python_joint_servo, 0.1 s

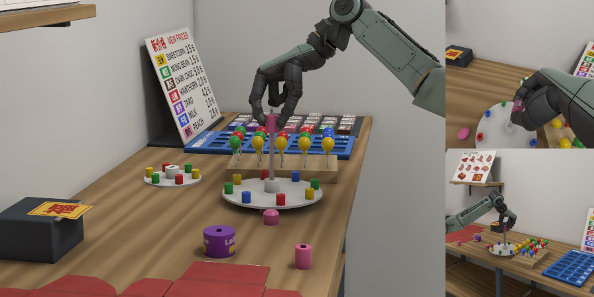R joints 35 -7 129 28 -90 -6, 467 -102 1023, 9 34 -94, 97 -24 1, 18, tips 20 37 148, 31 74 149, 8 75 150, -14 52 68. Torso joints 777. Base. Camera 135 1330 1324, 28 -93 -24, -96 -29 -2
arm.servo_j([0.605, -0.129, 2.255, 0.496, -1.563, -0.102])
arm.gripper.move(0.018)
arm.move_thumb(0.020, 0.037, 0.148)
arm.move_index(0.031, 0.074, 0.149)
arm.move_middle(0.008, 0.075, 0.150)
arm.move_ring(-0.014, 0.052, 0.068)
torso.move(0.777)
base.move(0.000, 0.000, 0.000)

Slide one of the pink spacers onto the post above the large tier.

arm.servo_j([0.604, -0.173, 2.166, 0.499, -1.442, -0.165])
arm.gripper.move(0.003)
arm.move_thumb(0.020, 0.046, 0.146)
arm.move_index(0.030, 0.070, 0.148)
arm.move_middle(0.008, 0.071, 0.149)
